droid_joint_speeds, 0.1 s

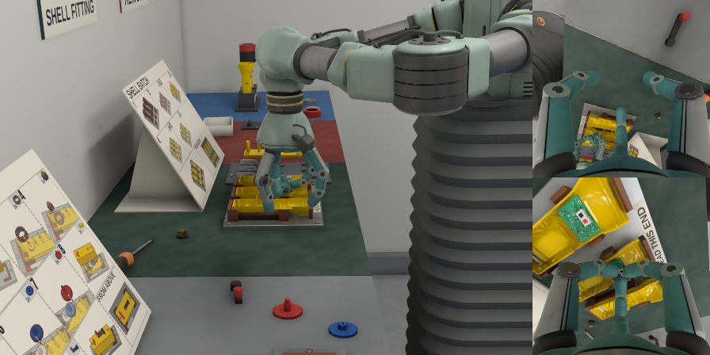R joints 74 12 -85 90 -141 111 101, 483 -1 43, -3 0 -100, -49 87 1, 8, tips 0 -13 132, 11 6 132, -10 5 133. L joints 85 53 -86 106 -129 110 69, 480 287 127, 0 0 -100, 62 78 0, 70, tips 0 44 147, 38 -21 147, -37 -21 147. Torso joints 359. Base. Camera 457 1388 519, 5 -95 -31, -100 -4 -3

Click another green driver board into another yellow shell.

[-0.09, -0.01, -0.03, -0.04, -0.04, -0.07, 0.01, 1.00, 0.000, 0.000, 0.000, 0.000, 0.000, 0.000, 0.000, 0.000, 0.000, 0.00, -0.01, 0.00, -0.02, 0.00, 0.00, -0.01, 0.50, 0.000, 0.000, 0.000, 0.000, 0.000, 0.000, 0.000, 0.000, 0.000, 0.000, 0.000, 0.000, 0.00]
